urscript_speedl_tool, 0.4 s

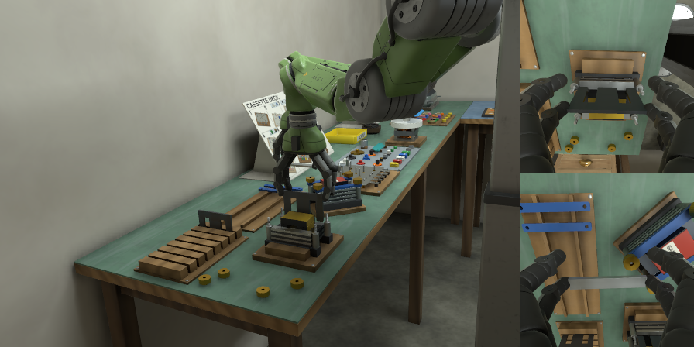R 86 336 1242, 0 100 0, 87 0 -49, 91, tips 18 -54 146, 18 53 146, -18 54 147, -18 -54 147. L 81 338 992, 0 100 0, 87 0 -50, 90, tips 18 53 146, 18 -53 147, -18 -54 147, -18 54 147. Base. Camera 464, -2 28 96, 100 7 0

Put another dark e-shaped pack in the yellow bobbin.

speedl(in_tool([0.000, 0.000, 0.000, 0.00, 0.00, 0.00]), a=5) # right
rq_move(70) # right
set_thumb([0.000, 0.000, 0.000]) # right
set_index([0.000, 0.000, 0.000]) # right
set_middle([0.000, 0.000, 0.000]) # right
set_ring([0.000, 0.000, 0.000]) # right
speedl(in_tool([0.000, 0.001, 0.021, 0.00, 0.00, 0.00]), a=5) # left
rq_move(72) # left
set_thumb([0.000, 0.000, 0.000]) # left
set_index([0.000, 0.000, 0.000]) # left
set_middle([0.000, 0.000, 0.000]) # left
set_ring([0.000, 0.000, 0.000]) # left
set_base([0.000, 0.000, 0.000])
